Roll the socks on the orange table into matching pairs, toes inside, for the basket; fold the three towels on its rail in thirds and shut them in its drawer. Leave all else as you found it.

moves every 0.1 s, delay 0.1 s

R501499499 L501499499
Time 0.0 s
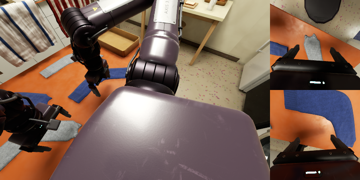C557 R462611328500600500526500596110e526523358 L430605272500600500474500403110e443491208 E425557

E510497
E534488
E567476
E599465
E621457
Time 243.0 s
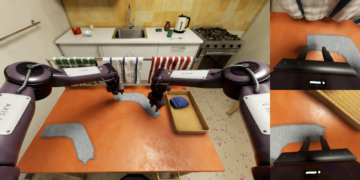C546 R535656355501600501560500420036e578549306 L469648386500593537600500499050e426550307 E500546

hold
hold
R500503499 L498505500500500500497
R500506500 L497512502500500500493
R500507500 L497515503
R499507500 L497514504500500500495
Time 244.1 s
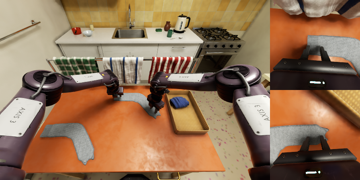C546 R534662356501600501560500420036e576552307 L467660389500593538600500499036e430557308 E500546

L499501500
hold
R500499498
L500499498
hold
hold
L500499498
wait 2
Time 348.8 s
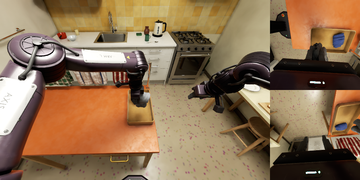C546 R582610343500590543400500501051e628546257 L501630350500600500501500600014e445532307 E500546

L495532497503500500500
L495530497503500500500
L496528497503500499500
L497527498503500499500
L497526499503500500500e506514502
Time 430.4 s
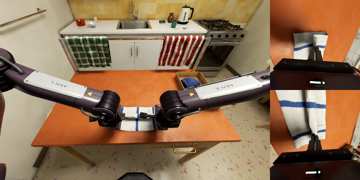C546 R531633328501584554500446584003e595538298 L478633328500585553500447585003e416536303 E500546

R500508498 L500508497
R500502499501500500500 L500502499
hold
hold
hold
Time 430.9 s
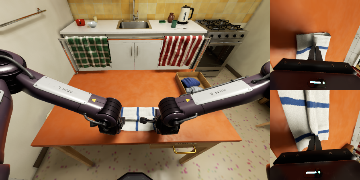C546 R532637327501582557500443582003e594541299 L478637328500582557500443582003e417539304 E500546

hold
R499499500 L500500500
hold
hold
L500499499
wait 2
R499499499499500500505 L500499499499500500505
R499498499497500500508 L500498499497500500508
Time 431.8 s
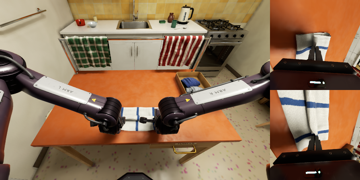C546 R531637328501582557500443582003e594541300 L478637328500582557500443582003e417539304 E500546

R500498498496500500500 L500497499497500500500
R500498498497500500513 L500498498497500500513
R500498498497500500500 L500498498497500501500
R500499498496500500500 L500499498496500501500
R500500498494500500500e502496498 L500500497494500500500
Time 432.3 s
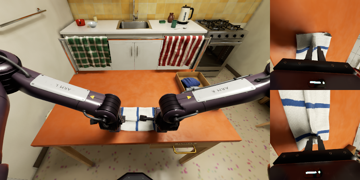C546 R531636327501585552500448585016e595540299 L478636328500585552501448585016e416538303 E500546

R499501496492500500500 L500501496492500499500
R499501494491500500500 L499501495491500500500e497498498
R500501493491500500503 L500501493491500500503e499498499
R501501493491500500500 L501501492491500500500e498500499
R500501492491500500500 L500501492492500500500e498501499
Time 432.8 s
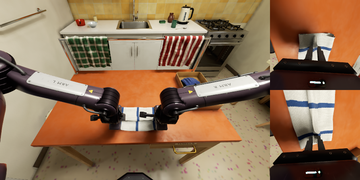C546 R531637325500592539500461592016e596539298 L478637326500592539501461592016e414537302 E500546

R499500492493500500500 L500500492494500500500
R499499492496500500500 L499499491495500500500
R500499491497500500500 L499500490496500500500
R500500489496500500500 L500500490496500500500
R500500489496500500500 L500500489496500500500
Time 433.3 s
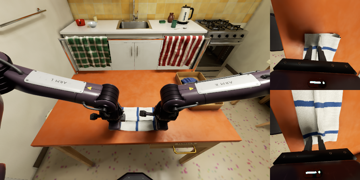C546 R531637321500596528500472596019e597538297 L478637321500596528501472596019e413537302 E500546

R500500489496500500500 L500500489497500500500
R500500488497500500500 L500500489497500500500
R500500488497500500500 L500499488496500500500
R500499488496500500500 L500499488496500500500
R500498488497500500500 L500499488497500500500
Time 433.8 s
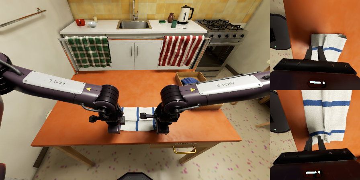C546 R531638315500598521500479598019e597539297 L478637316500598521501479598019e412538301 E500546

R500495488498500500500 L499495488
R500490488 L499490488
R499485489 L500485489
R499483491e501488496 L500483491e499489497
R500489495 L500489495e500492498
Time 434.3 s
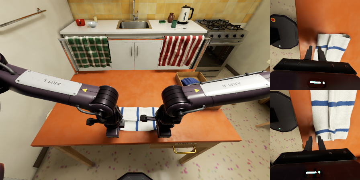C546 R531634309500598517500483598019e598537296 L478634310500598518501482598019e411536301 E500546

R500496498 L500496498e500497499
hold
hold
R500493500502494503503 L500493500501506497503
R500486501503489506504 L500486501502511494504
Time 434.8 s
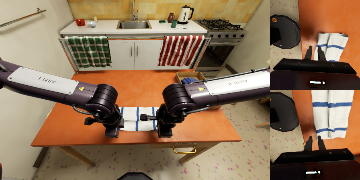C546 R531631309500598517500483598019e598534295 L478631309500598518501482598019e411533300 E500546

R501484501503487506500 L499484501503513493500
R501484502503487506506 L496485502503513493506
R503485505504487507500 L493486505503513493500
R505485506504487507507 L492485507503513494500
R506485507503487506500 L490485508504513494500
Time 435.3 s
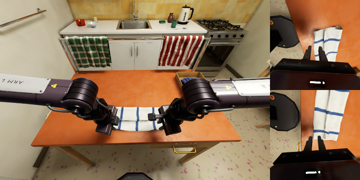C546 R532623311484596522480475595019e613535283 L476623311516596521521476595025e396534289 E500546

R508485509503487506503 L488485508504513493500
R509485511504487507500 L485485510503513493500
R510485513504486507500 L484485513503514494504
R511486515503486506500 L483486516504514494500
R512486518503487506503 L482487518503513494505
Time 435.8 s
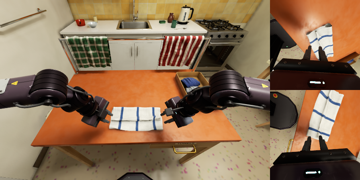C546 R537615317467592522460466585027e625541267 L469615317533592521541466585025e380539272 E500546

R513486520503487506500 L480486520503513494500
R513487520503488506500 L481486521503512494500
R508492512502493504500 L488492513502508496500
R502497503501497501500
R500499499 L499499498501500500500
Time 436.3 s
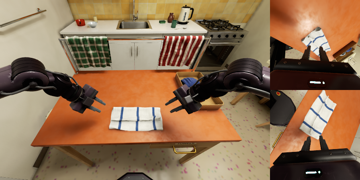C546 R543608326453587517447457573030e628543260 L460608327547587516554457573030e375542262 E500546

L500499498
hold
hold
hold
L501500499
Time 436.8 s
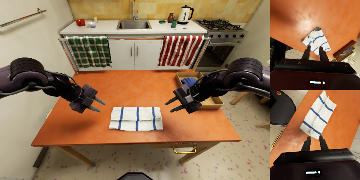C546 R543608326453587517447457573030e627543260 L460608327547587517554457572030e375543262 E500546

hold
L500500499
hold
hold
R501499506505496501500 L500498506505505499500e500497500
R501498512510491502500 L499497512509510497500
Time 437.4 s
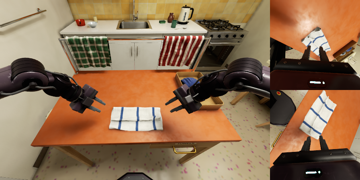C546 R543608327453586517446456572030e627543260 L460609327548586517555456571030e375543262 E500546

R501497514512489503500 L499497514511511497500
R501497514512488503500 L499497514512511498500
R501497514513489502500 L500497514513511498500
R501497514513490502500 L499497514513511498503
R501496514513490501500e499499500 L499497514513510498500
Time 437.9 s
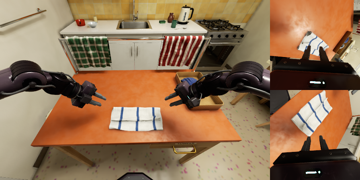C546 R543607335444579526436439547030e628545258 L460607336556579525565440547030e374544260 E500546

R502496515514490501500e500499499 L499496514514510498500
R501496514514490501500 L499496514514509499500
R501497514514491500503 L499496514514509500500
R502496515515491500500 L499497514515509500500
R502497514515491500500 L499497515515509500500
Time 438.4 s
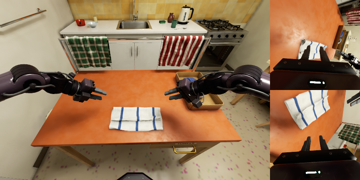C546 R544606344438570534430430517030e629546257 L459606344562571533570430516033e373546259 E500546

R501497514515492499500 L499496514515508500500
R501496514515493499500 L499496514515508501500
R502496514515493499500 L498496514516507502500
R502496514516493498500 L499496514516507502500
R502496514516493497500 L498497514516507502500
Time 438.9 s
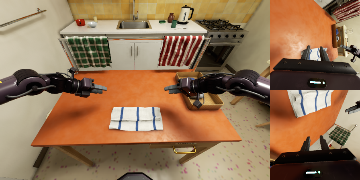C546 R545604352433561543429432486033e629548256 L459604353567561543572432485033e373547258 E500546

R502497514516494497500 L499497514516506502500
R502497514517494497500 L498497514516506503500e503498506
R502496514517494497500e497500506 L498496515517506503500
R502495515517495496500e498498507 L499495515517505503500
R501495514517496496500 L498496514516504504503
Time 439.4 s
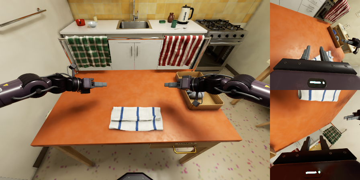C546 R546602361431550553428445457033e629548258 L458602361570550551571445456033e374547260 E500546

R502497514516496496500 L498496514517504505500
R502497514517496495500 L498497514517504505500
R502496514517496494500 L498496514517504505500
R502496514517497494503 L498496514517503505500
R502495514517498494500 L498495514517502506500
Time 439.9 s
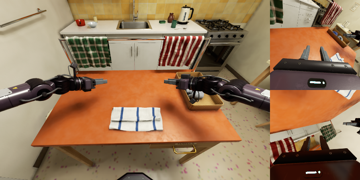C546 R547601369431538561428470437033e628550261 L457601370570538560571469437036e375548263 E500546

R503496514517498494500 L498496514517502506500
R503496514517498494500 L498496514518502506500
R502497513516498494500 L498497512516502506500
R502497508510499496500 L499497507510501504500
hold
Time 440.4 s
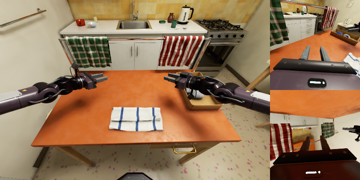C546 R548599377432526568429499430036e626551265 L456600378569527567570498429036e377550267 E500546

hold
R500499498500501500500
hold
hold
hold
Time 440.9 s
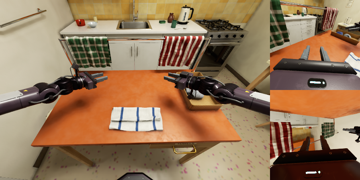C546 R549599377433526569428500430036e626551265 L456599378569526568570500429036e377550267 E500546

B502494500
B505485500
B510474499
R505501500 B513463499
B516454499
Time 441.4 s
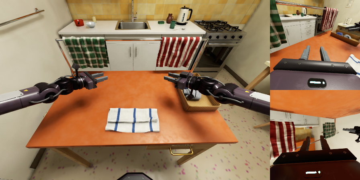C546 R549599378433526569428500430036e626552265 L457599378569526568570499429036e376551267 E500546

B519448499
B520444498
B521441498
B521440499
B521441499
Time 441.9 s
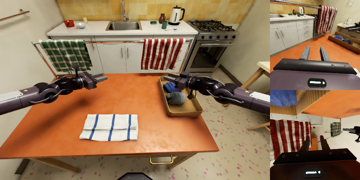C546 R548599377433526569428500430036e623551264 L456600378569526568570499429036e373551266 E500546

B520444498
B518449498
B516455499
B513464499
B510473499
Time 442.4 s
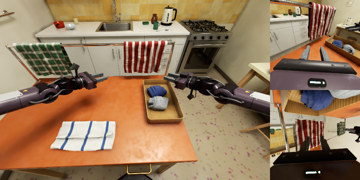C546 R548600377432526569428500430036e623551264 L455599378569526568570500429036e373550266 E500546

B506484500
hold
hold
hold
hold
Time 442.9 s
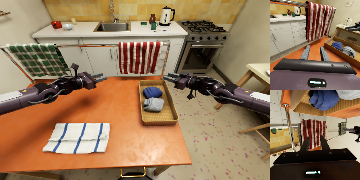C546 R548599377432526569429500430036e626551265 L455599378569526568570500429036e377551267 E500546

hold
hold
hold
hold
hold
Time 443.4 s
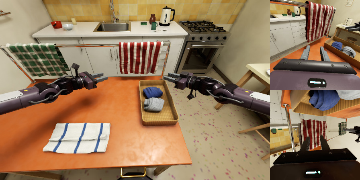C546 R548599377432526569428500430036e626551265 L456600378569526568570500429036e376550267 E500546

hold
R498505508498501499500 L505505507
R497512517497502499500 L509510515500501501500
R496515521496502499500 L511513519
R496514521496502499497 L511512519499501500500
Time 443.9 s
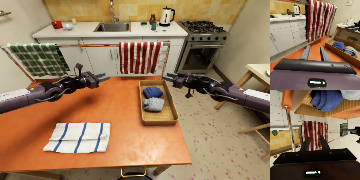C546 R547603383434529569427498431036e624552269 L458602383569526567570500428036e379551272 E500546

R496512519496502499500 L510512516499501500500
R496513518496503499500 L510510516
R496513518497503498500 L510510517500500501500
R496513519496502498500 L510512517500501501500
R496513520496502499500 L510512517500501501500
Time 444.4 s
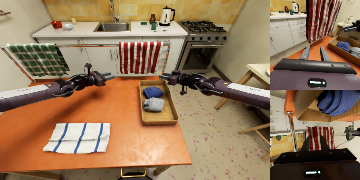C546 R545611394438536570424495435033e617553280 L464609393570528566568500427036e387554283 E500546

R496513520496502499500 L510512517
R496513519496502498500 L510511518500501501500
R496511517497503498500 L509510516
R497506510498502499500 L506506509499500500500
R499502502
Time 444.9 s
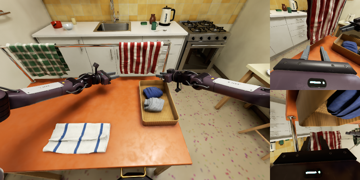C546 R543618404441542569422492438033e608556289 L470616402571529564567500426036e396559292 E500546

hold
hold
hold
hold
L499500499
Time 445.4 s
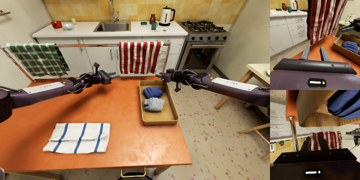C546 R543618405441542569422492438033e608556290 L470616402571529564567500426036e397560293 E500546

R501499499
hold
hold
hold
R498501506 L501501506
R496503513 L502502514
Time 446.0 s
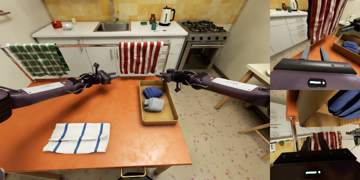C546 R543618405441542569422492438033e608556290 L469616402571529564567500426036e397560293 E500546

R495503515 L504503516
R495503513 L504503514
R494502510 L505503511501500500500
R494500509 L506500509
R494500507 L506500507
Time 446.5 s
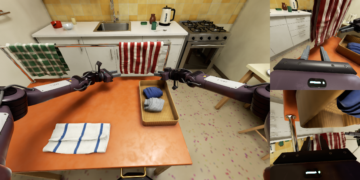C546 R541621412441543569422492438033e601559295 L471618410571529564567500426036e405564297 E500546

R494501505 L505501506
R493500503 L507500504
R492499502 L508499502
R492499502 L508499501
R492499501 L508499501
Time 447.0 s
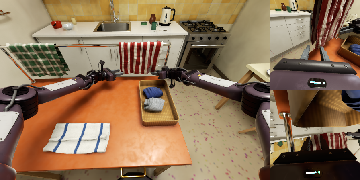C546 R537621416441542569422492438033e596561298 L475619414571529564567500426036e410566300 E500546

R491499500 L510499500
R492499499 L510499499
R495499499 L506499499
hold
hold
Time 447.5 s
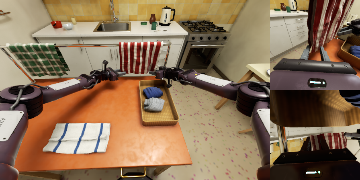C546 R533621417441542569422492438033e594561300 L480619415571529564567500426036e412566301 E500546

hold
hold
R500499498 L501498498
R500498497 L501498497
L500498497
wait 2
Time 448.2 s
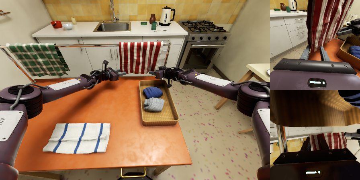C546 R533621416441542569422492438033e594561299 L480619415571529564567500426036e412566301 E500546

hold
R498499499500500501487 L501498497500500500484
R498499498500500501477 L502498495500500500474
R498499498
L500499497
hold
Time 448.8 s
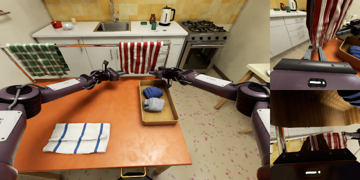C546 R532621416441542569422492438026e594561299 L481619414571529564567500426014e411565301 E500546

hold
hold
R500499498500500500490 L500499499500500500491
hold
hold
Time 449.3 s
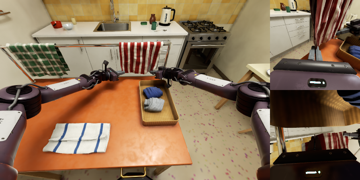C546 R532621416441542569422491438002e594561299 L481619414571529564567500426002e411566301 E500546

hold
hold
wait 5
R501496493501499501500e500499501 L499497495498499499500
R501493488502497503500 L498495491495497498500
R501490486502496504500 L498493489494497498500e494491499
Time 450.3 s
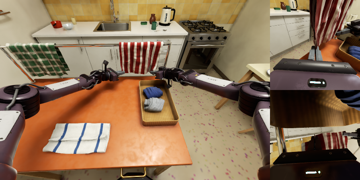C546 R532620415440541569422491437002e595560299 L480619413570530565568498427002e411565300 E500546

R500490485502496504500 L499493488494497498500e494489498
R501489485501496504500 L499493488494496498500
R500489484500496505500 L499492487494497497500
R500488483497498507500 L500490486493498494500
R500487483494501510500 L499488485492498491500
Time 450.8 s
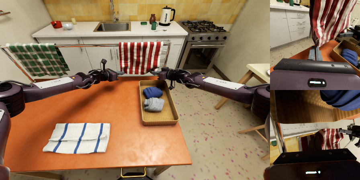C546 R533615407432534565428485432002e602559295 L480615407568534565572486432002e404559298 E500546

R500485483492502511500 L499486483491498489500
R500486482490501511500 L500486482491499488500
R500483481490501512500 L500484482491499488500
R500483481490501512500 L500483481490499488500
R500482480490501511500 L500481479490499489500
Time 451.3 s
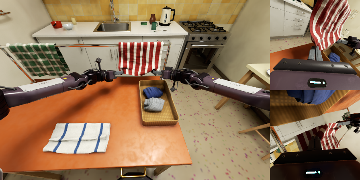C546 R533607398427530562432459439002e610558288 L480607398573530562568459439002e396558292 E500546

R500482481491500510500 L500482480491499490500
R499489488495500506500 L500488487495500494500
R499496496
hold
hold
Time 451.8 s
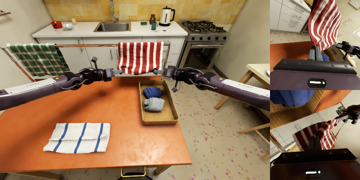C546 R533602392424528559437446445002e615557283 L480601392576528559563446445002e390557287 E500546

hold
hold
hold
hold
hold
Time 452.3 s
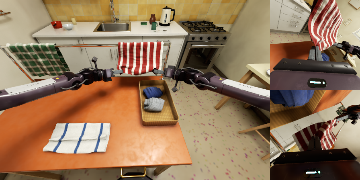C546 R533602392424528559437446445002e615557283 L480602392576528559563446445002e390557287 E500546

hold
hold
hold
L500501501500500499510
L499502503500500499520
